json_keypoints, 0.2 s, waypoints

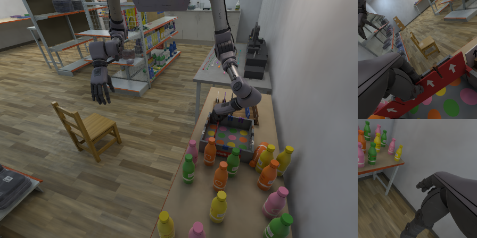R 266 -275 1066, 4 11 -99, 100 4 5, 96, tips 15 -12 123, 26 105 124, 5 106 125, -16 106 122, -40 102 103. L 289 278 913, -6 -9 -99, 37 92 -10, 0, tips 15 -40 123, 21 -52 126, 5 -52 125, -12 -42 56, -28 -39 51. Base. Camera 1009 70 1496, -78 -1 -62, 1 100 -2
{"right": {"points": [260.8, -287.5, 1185.1, 208.2, -276.8, 1063.1, 323.9, -272.3, 1068.8], "thumb": [15.0, -12.0, 123.1], "index": [25.9, 105.4, 124.4], "middle": [5.0, 106.3, 125.3], "ring": [-16.1, 106.2, 121.7], "little": [-39.7, 102.0, 103.2]}, "left": {"points": [296.7, 288.3, 1032.3, 293.2, 287.2, 912.0, 285.8, 268.7, 914.0], "thumb": [14.9, -40.1, 123.5], "index": [20.8, -52.0, 125.7], "middle": [5.0, -51.7, 124.5], "ring": [-11.7, -42.0, 56.0], "little": [-27.6, -39.4, 51.1]}, "base": [0.0, 0.0, 0.000]}

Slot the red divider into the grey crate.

{"right": {"points": [261.2, -288.0, 1185.4, 208.6, -277.3, 1063.4, 324.3, -272.8, 1069.0]}, "left": {"points": [297.7, 288.7, 1006.3, 294.2, 287.0, 885.9, 286.8, 268.6, 888.1], "thumb": [19.1, -68.2, 109.4], "index": [18.8, -32.9, 116.7], "middle": [5.0, -38.2, 116.7], "ring": [-11.5, -41.2, 56.5], "little": [-27.3, -39.5, 51.0]}, "base": [-0.1, 0.1, 0.000]}
